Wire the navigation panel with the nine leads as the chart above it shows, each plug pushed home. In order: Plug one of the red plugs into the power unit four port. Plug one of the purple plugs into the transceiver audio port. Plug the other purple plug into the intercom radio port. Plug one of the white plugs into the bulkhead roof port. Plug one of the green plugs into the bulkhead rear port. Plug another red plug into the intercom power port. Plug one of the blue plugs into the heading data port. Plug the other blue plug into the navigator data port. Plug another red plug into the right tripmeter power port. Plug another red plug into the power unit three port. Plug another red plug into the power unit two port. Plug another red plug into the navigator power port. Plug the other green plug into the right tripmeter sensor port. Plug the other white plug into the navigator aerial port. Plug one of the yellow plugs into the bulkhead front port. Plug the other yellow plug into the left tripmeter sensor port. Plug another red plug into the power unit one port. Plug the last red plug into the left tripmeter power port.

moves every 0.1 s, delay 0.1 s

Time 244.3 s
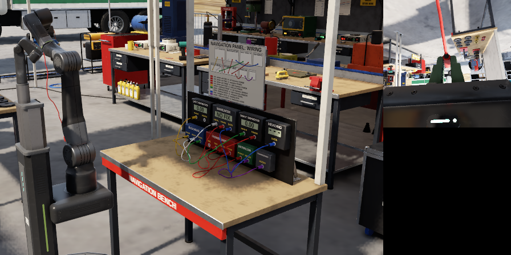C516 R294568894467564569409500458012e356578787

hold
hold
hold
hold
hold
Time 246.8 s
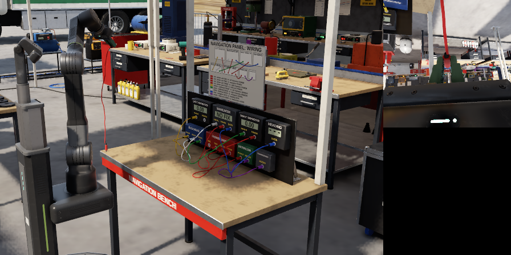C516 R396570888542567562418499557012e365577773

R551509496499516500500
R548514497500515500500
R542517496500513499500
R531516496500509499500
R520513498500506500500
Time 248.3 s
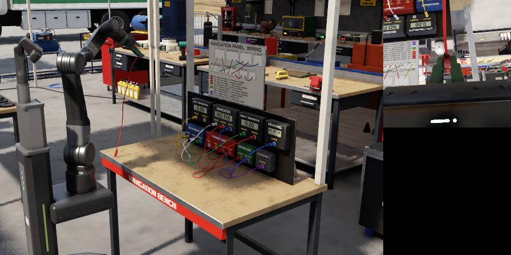C516 R432584877559567544441500580012e363577773

R522540459498500503500
R524544454498500504500
R525548452497500504500
R525551453497500503500
R525553454497501503500
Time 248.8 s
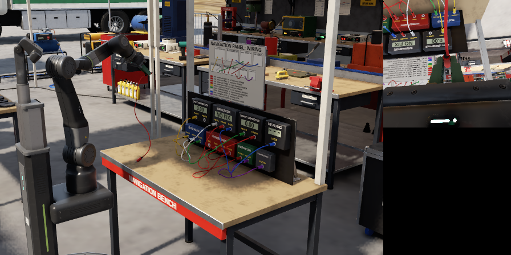C516 R443606855555572542440499580012e354579760

R526553456497501503500
R531554461496500504500
R536554468496500504500
R543553481497501503500
R548551494497501503500
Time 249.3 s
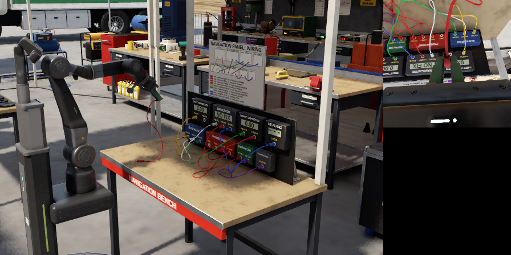C516 R459635834551577538440499580012e349579766

R549551510497500503500
R547551522497500503500
R542551532497500503500
R538551537497500503500
R535552536497500503500
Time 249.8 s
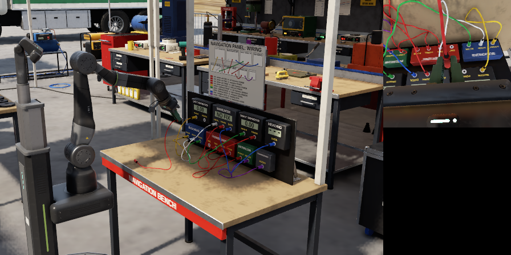C516 R484662839546582534441500581012e377578787

R533553533498500503500
R531553530498499503500
R530551527498499502500
R529543526499500501500
R528534524500500501500
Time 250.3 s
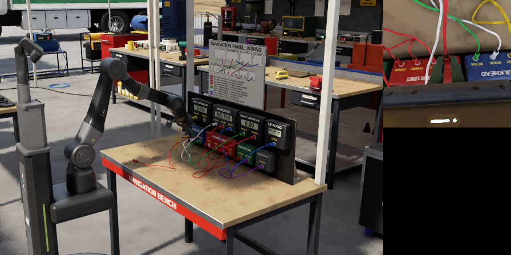C516 R502690855541586530441500580012e406589807

R525525521
R521519518
R514512513
R508507507
R503503503
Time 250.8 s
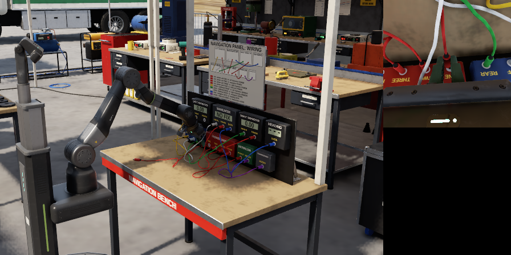C516 R514704865540587530441500581012e420601818

hold
hold
hold
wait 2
R497499500
hold
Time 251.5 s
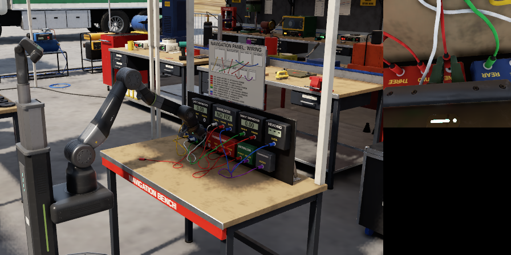C516 R515705866540587530441500580012e421602818

hold
hold
R502500502498500502500
R504501504497500503500
R506502505498500503500
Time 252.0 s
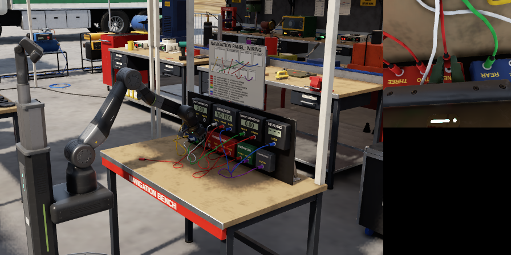C516 R515705867538588528441500581012e421602819

R506501505499500502500
R507500506
R508499507
R510500506
R511500507
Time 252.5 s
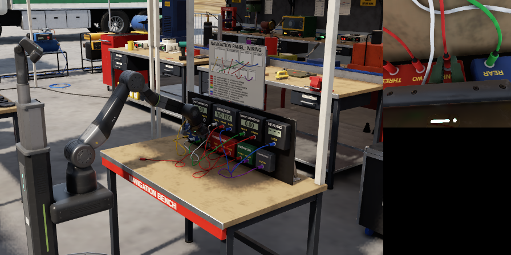C516 R518706869536589527441500581012e424606821

R510500506
hold
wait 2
R503499501
R500499499500500499516
R499499498
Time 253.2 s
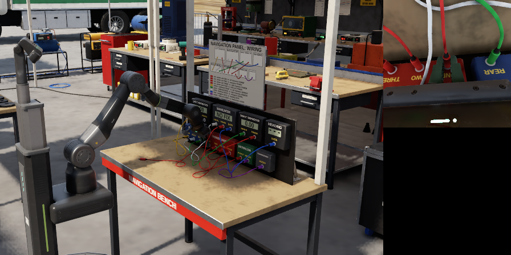C516 R519706870536589527441499581012e425607822

hold
hold
hold
R499499499499499500500
hold
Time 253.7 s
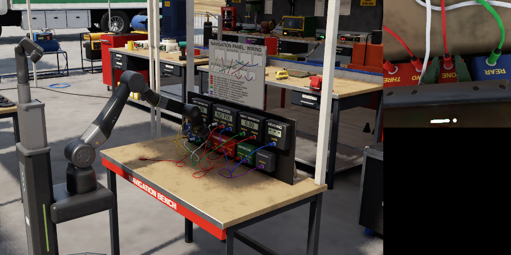C516 R519706870537589527441499581028e425606822

R497495498
R493490496
R486484492500496500500
R478479489500490500500
R470478486500480500500
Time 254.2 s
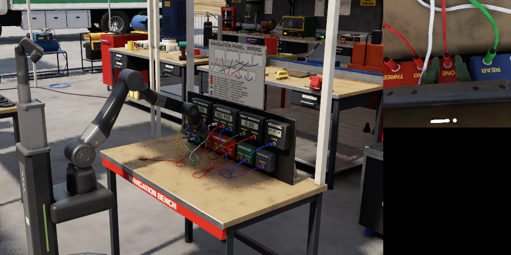C516 R516702868536589528439500579028e422603819

R463479486500471500500
R457483487500466500500
R454486489500463500500
R451489490500462501500
R450492490500462501500
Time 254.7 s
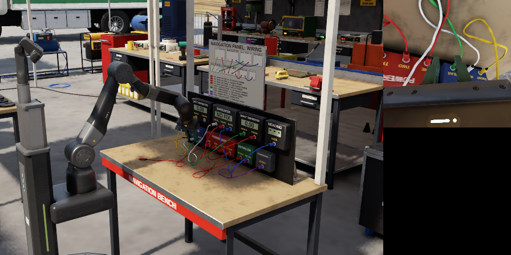C516 R496692861518589542408501538028e411592808

R449495491501461501500
R448498490501461501500
R449502489500462501500
R449506489500462501500
R450510488500461501500
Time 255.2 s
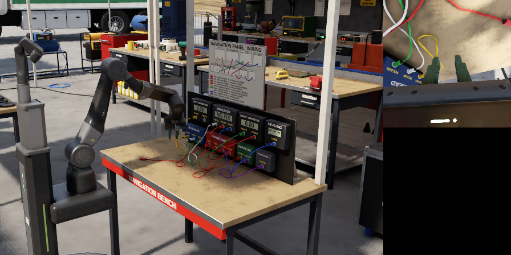C516 R470691856486588545405501469028e404587803

R451513487500461501500
R453515487500462501500
R456517489500463501500
R465520491500467501500
R474522494500471501500
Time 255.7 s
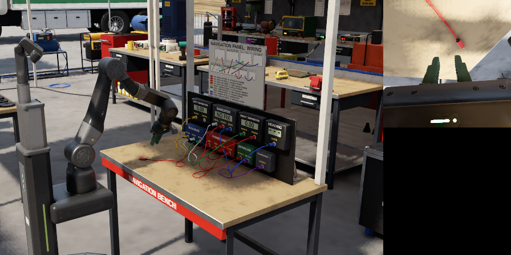C516 R445698850460588525448500415028e402587806

R483518496500479501500
R490513498500487501500
R496506499500494500500
R499502500500498500500
hold
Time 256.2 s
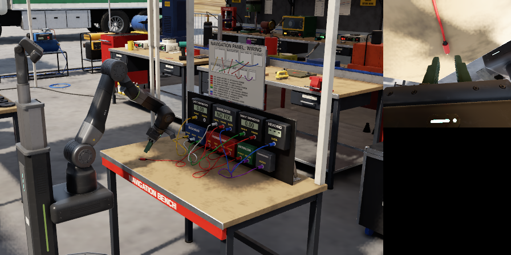C516 R437706848452587510479500402028e404590812

hold
R497505500500499500500
R494512500500497501500
R492518501500496501500
R492520501500496501500
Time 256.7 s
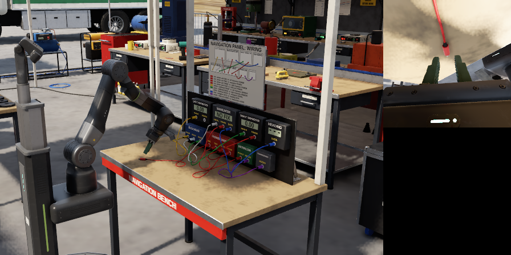C516 R436709849452587509482500402028e406591814

R492518501
R493514500501499500500
R495509500
R497506500500500500472
R498503500
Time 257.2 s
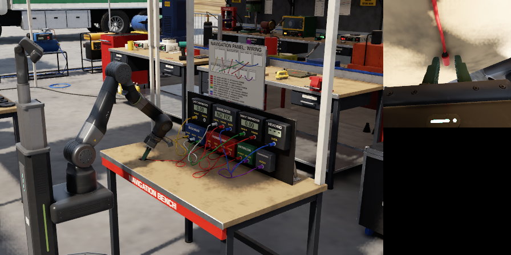C516 R432718849450586507486500401028e409594818

hold
hold
hold
hold
R499498499
R501493499
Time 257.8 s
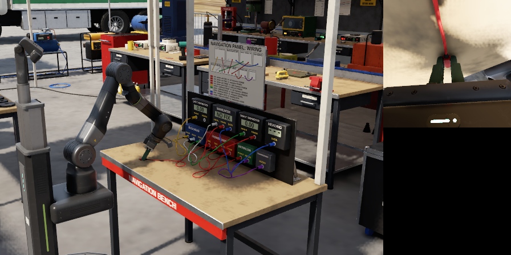C516 R432718849450586507486500401012e409595818

R503486499
R507474500500504500500
R510463501500510500500
R513457503500520500500
R516456506500529500500
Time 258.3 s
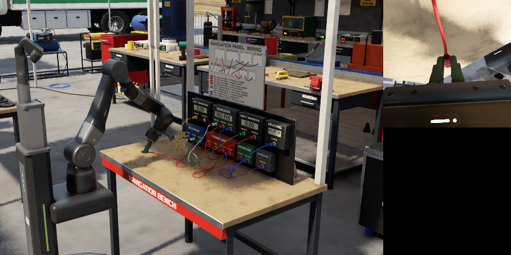C516 R435706850452587512475500403012e405591813

R518455508500536500500
R519455509500540500500
R521456509501541500500
R524461510501541500500
R532470511500542500500
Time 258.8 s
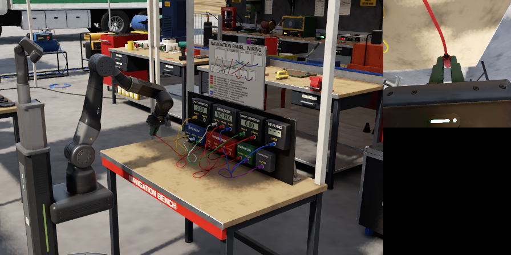C516 R446682854471586541418500442012e392582798

R540479512500542500500
R546487513500542500500
R549491514500542499500
R551492513500541499500
R551492513500541499500
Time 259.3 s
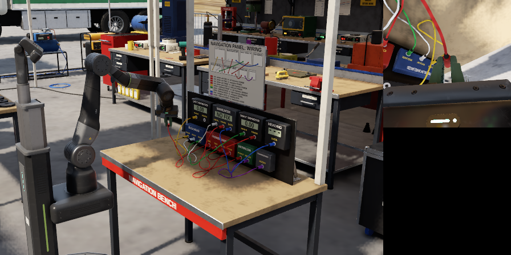C516 R470673861508587549401500516012e389581796

R550492512499541499500
R549493512500540499500
R546496514500533499500
R542500516500524499500
R536504518500514499500
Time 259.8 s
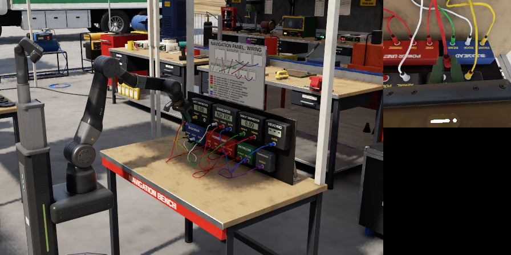C516 R496670868537587533434500575012e397585805

R528506517500506500500
R518505513
R511502508
R505500503500500499500
hold
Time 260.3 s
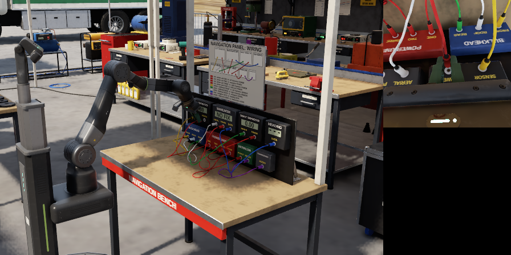C516 R508672875540587530441500580012e407592814

hold
hold
R499499500
hold
hold
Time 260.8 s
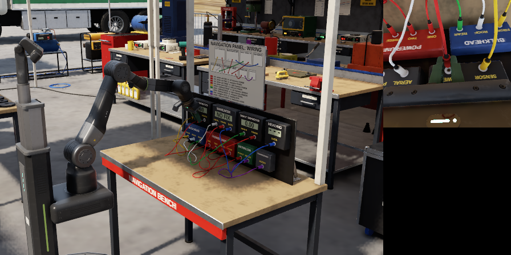C516 R508672875540587530441500580012e407593815

hold
hold
R502499502
R505499504501501499500
R506499505
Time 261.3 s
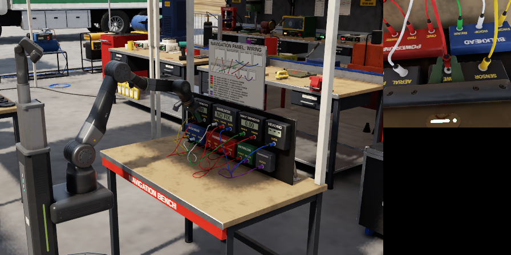C516 R509672876540587530441500581012e408593815

R506499504
R507499505
R508499505
R509500507
R511500508
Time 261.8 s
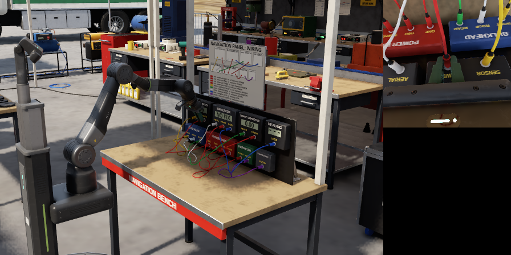C516 R512672878540587529441500581012e410595817

hold
hold
hold
hold
R503499502
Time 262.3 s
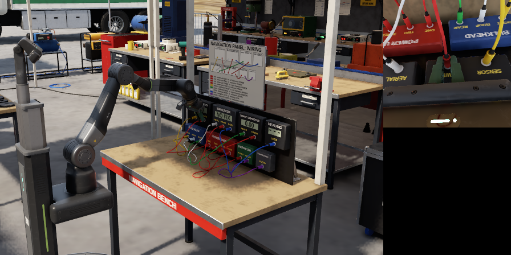C516 R512672879540587529441500581012e412597819

R500499500501500498516
R499499500
hold
hold
hold
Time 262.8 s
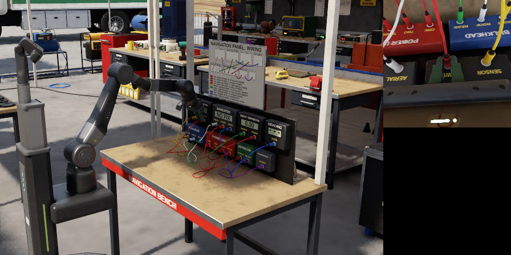C516 R512672879541586529441500581022e411596818

R499499499
R498497498
R496494497
R493491494
R486485489
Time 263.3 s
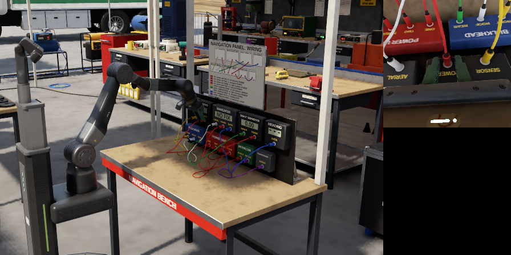C516 R512670879541586530441500581028e410595817

R478479483500500500503
R470477476
R468477469500500500512
R474474463
R482472458500500501514
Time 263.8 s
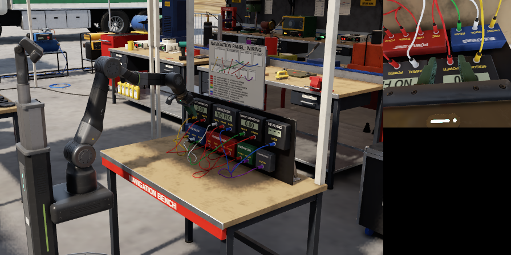C516 R498659866541586530441500581040e398586807

R489470455
R494467453499499501513
R496466452
R496467452499500501513
R496467453
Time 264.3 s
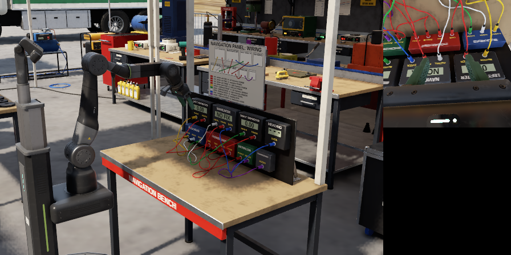C516 R494643842540587530440500580077e386580792

R496466453499500501514
R496466453
R496467454500500500512
R496468455
R496471458499500501504
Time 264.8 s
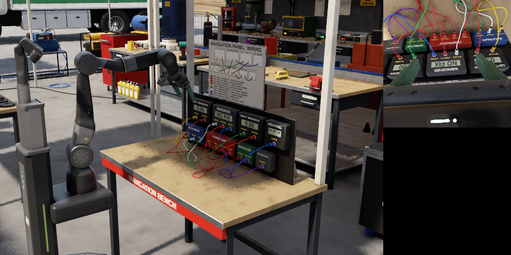C516 R492625817539587530440500580106e378578784

R497478469
R499486480
R499493491
hold
hold
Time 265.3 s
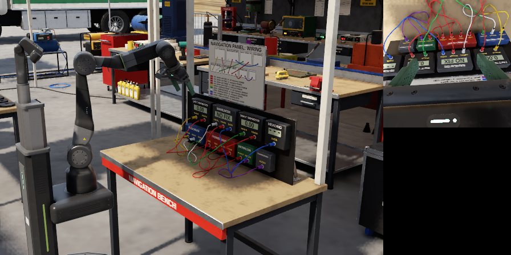C516 R491616804539588529440500580110e376578782

hold
R500499500
hold
hold
hold
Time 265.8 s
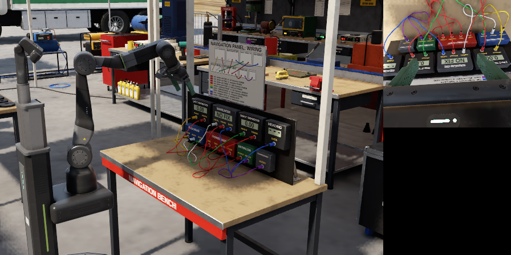C516 R491616804539588529440500580110e377578782

hold
hold
hold
hold
hold
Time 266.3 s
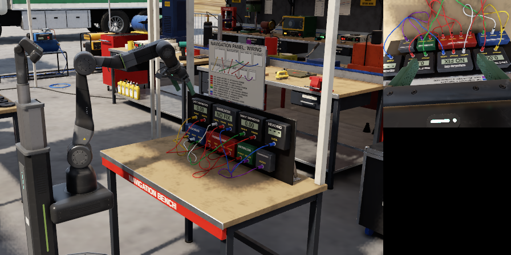C516 R491616805539588529440500580110e377578782

done
